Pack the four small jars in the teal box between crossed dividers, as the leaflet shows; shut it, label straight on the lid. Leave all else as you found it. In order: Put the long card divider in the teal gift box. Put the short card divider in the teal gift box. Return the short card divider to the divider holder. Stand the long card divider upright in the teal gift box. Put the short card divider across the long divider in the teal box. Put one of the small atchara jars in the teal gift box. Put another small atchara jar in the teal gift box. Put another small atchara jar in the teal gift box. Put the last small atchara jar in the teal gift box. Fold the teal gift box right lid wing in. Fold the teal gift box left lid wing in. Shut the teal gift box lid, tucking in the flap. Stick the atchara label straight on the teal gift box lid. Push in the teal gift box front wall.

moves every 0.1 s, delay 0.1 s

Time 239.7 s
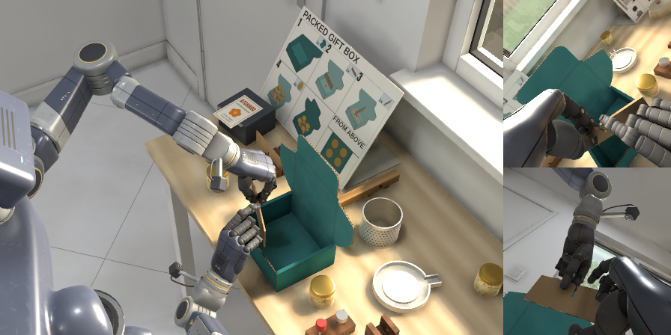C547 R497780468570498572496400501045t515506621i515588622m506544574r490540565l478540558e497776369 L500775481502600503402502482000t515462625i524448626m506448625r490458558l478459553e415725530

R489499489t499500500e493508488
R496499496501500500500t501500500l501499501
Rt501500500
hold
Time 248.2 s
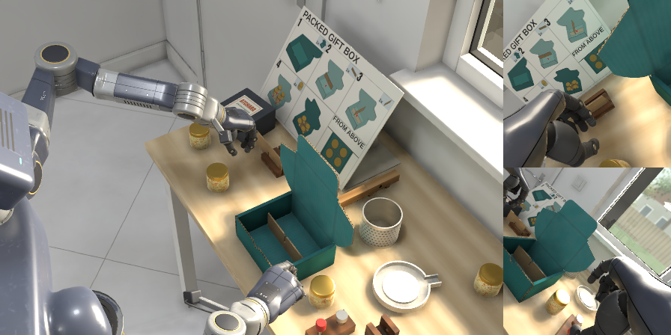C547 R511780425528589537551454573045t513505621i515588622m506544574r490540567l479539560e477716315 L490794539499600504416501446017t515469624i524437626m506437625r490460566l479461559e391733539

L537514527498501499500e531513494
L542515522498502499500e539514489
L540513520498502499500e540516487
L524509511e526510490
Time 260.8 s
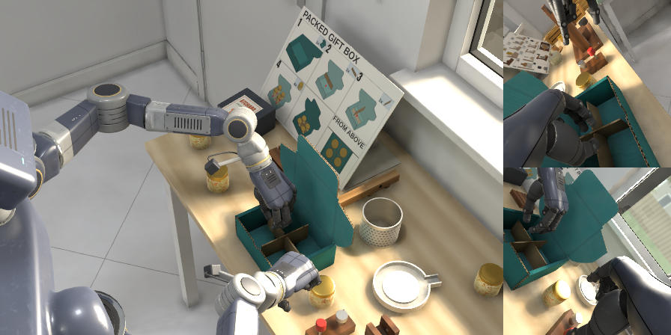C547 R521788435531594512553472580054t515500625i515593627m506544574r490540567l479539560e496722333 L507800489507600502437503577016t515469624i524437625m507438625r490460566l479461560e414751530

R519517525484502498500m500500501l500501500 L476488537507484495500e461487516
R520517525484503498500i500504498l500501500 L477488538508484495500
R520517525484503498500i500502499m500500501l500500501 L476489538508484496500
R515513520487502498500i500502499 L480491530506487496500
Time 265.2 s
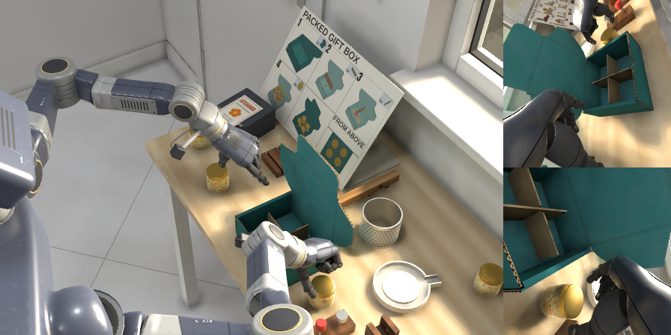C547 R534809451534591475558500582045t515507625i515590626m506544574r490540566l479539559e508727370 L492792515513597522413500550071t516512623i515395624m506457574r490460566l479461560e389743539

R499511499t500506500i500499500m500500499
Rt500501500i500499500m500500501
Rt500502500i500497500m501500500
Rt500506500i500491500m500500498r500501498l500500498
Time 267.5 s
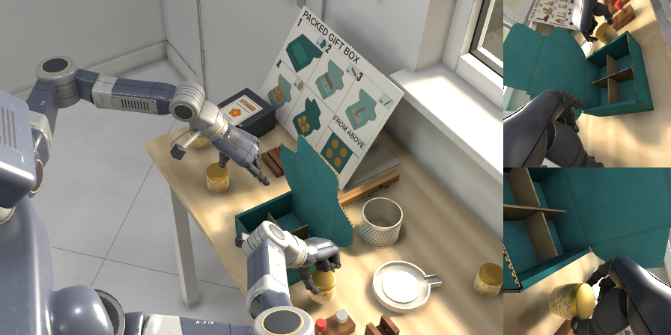C547 R534802451535591476557500582031t515515624i516578625m507544565r491541557l479540552e508724369 L492792515513597522413500550071t516512623i515395624m506457574r490460566l479461560e389742539

R497463505500494500500m500501498r499501499l500501499e495477496 L499499499
R496475512500488500500
R496486515500484500500
R496494516500483500500
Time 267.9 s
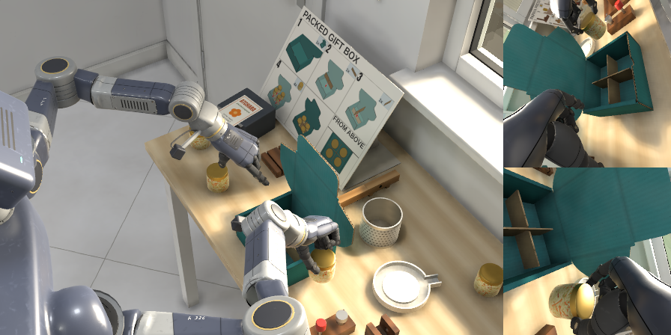C547 R533790456538591481544500590031t515515624i516578625m507545563r490542556l479541551e506717367 L492792515513597522413500550071t516512623i515395624m506457574r490460566l479461560e389742539

R494497517501483500500r500502499l500501500
R493498519501483500500e501502504
R493500523500484500500e502504511
R492501529500484500500e502505518
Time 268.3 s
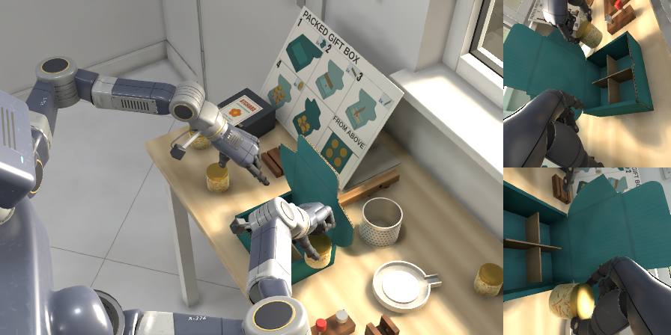C547 R531790463541591490523500597031t515515624i516578625m507545563r490543556l478542551e507718367 L492792515513597522413500550071t516512623i515395624m506457574r490460566l479461560e389742539

R491503537501488500500e502508529
R491504542e501510539
R492503532500498500500
hold
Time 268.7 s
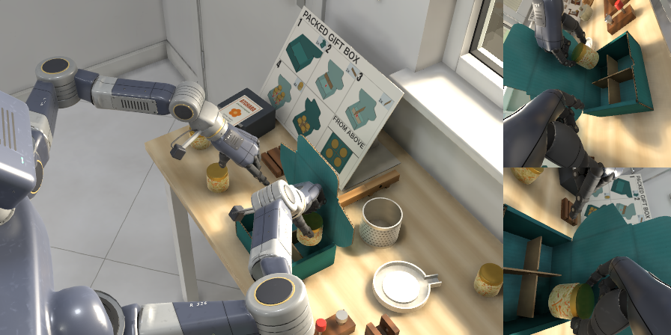C547 R528792480542591496509500600031t515515624i516578625m507545563r490543556l478542551e507720379 L492792515513597522413500550071t516512623i515395624m506457574r490460566l479461560e389742539

R499498500
hold
hold
hold
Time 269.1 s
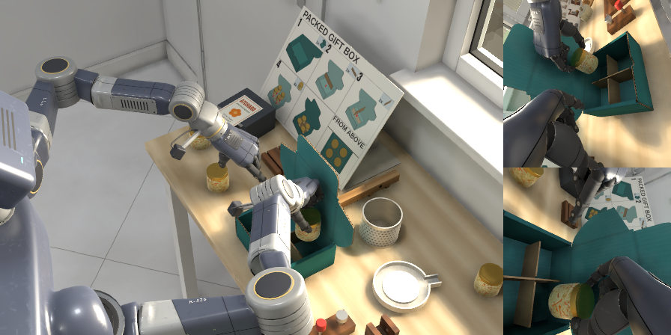C547 R528792482542591496508500600031t515515624i516578625m507545563r490543556l478542551e507721382 L492792515513597522413500550071t516512623i515395624m506457574r490460566l479461560e389742539

hold
hold
R500511498
R501523498
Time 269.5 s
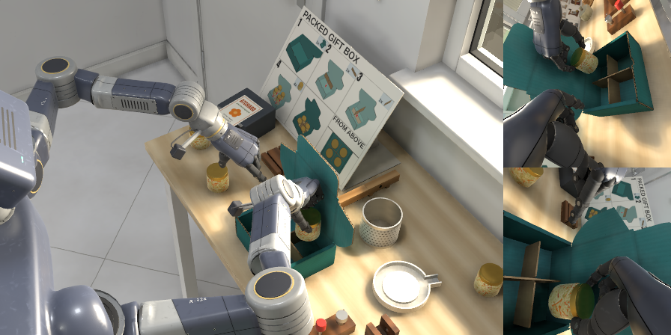C547 R528794482542591496508500600031t515515624i516578625m507545563r490543556l478542551e507723382 L492792515513597522413500550071t516512623i515395624m506457574r490460566l479461560e389742539

R501529498
R500529499e502519505
R499527499e501517505
R498524499e500514506
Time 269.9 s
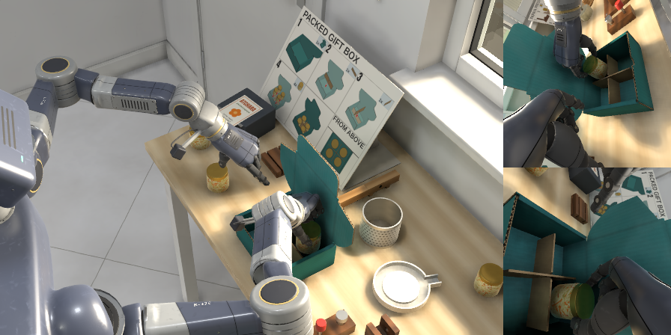C547 R528805482542591496508500600031t515515624i516578625m507545563r490543556l478542551e508729384 L492792515513597522413500550071t516512623i515395624m506457574r490460566l479461560e389742539

R499517499
R500510499t500513498i501486498
R499504499t500505500i500495500
R498501499t500499500i500501500
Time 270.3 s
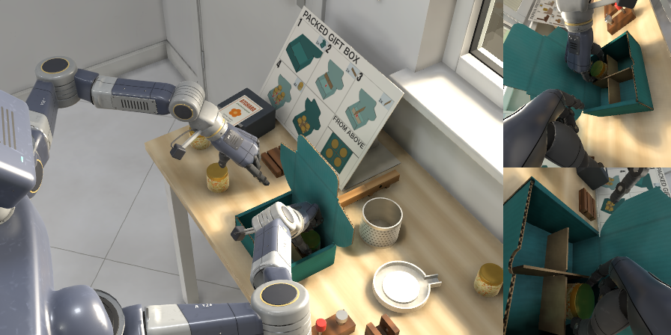C547 R528812482542591496508500600032t515515624i515579625m507545563r490543556l478542551e508734385 L492792515513597522413500550071t516512623i515395624m506457574r490460566l479461560e389742539

Rt500498500i500502500
Rt500497500i500503500
Rt500496500i500504500
Rt500496500i500504500m500499505r500498504l501498503
Ri500502500m500498507r500499503l500499503
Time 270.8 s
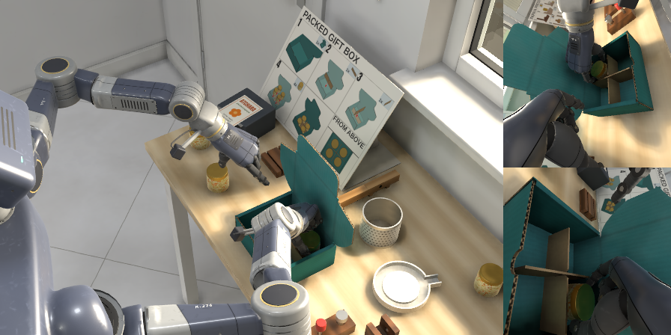C547 R528812482542591496508500600038t515511624i515583625m507545563r490543556l478542551e508734385 L492792515513597522413500550071t516512623i515395624m506457574r490460566l479461560e389742539

Rt500499500m500498508r500498507l500499504
Rm500500506r500499504l500499502
Rm500501504r500500504l501498504
Rr500500502
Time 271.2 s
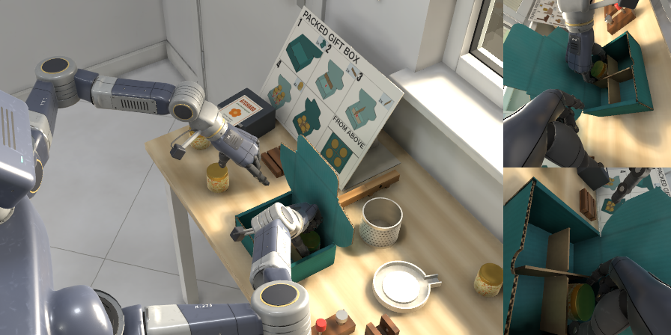C547 R528812482542591496508500600040t515509624i515584625m507543572r490541562l478540555e508734385 L492792515513597522413500550071t516512623i515395624m506457574r490460566l479461560e389742539

Rm500500502r500500502l501499504
Rr500500502l500500502
Rr500500502
R499488499r500499501 L494501509501500500500t499491501i500509501
R499469499r500499501 L484503526502499499500
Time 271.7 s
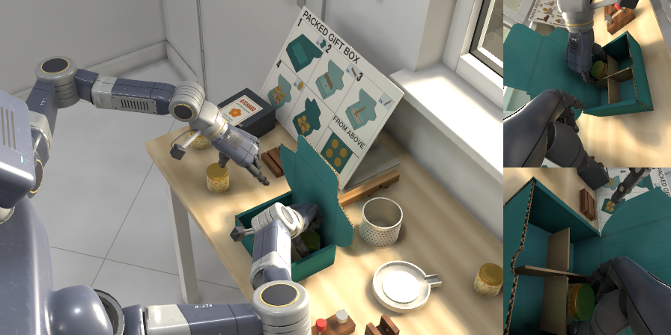C547 R528812481542591496508500600040t515509624i515584625m507543574r490541565l479539559e508734385 L492792515513597522413500550071t516512623i515395624m506457574r490460566l479461560e389742539

R500459491e499474487 L477504539503498498500i500509501e470508500
R502463476e499472476 L475504542504498498500t500495500i500505500e470507499
R505472462e498477464 L475505542504498498500t500498501i500504501e472506498
R507483453e496484457 L477505541503498498500t500493501i500508501m500500498r500500498l500500498e475508496
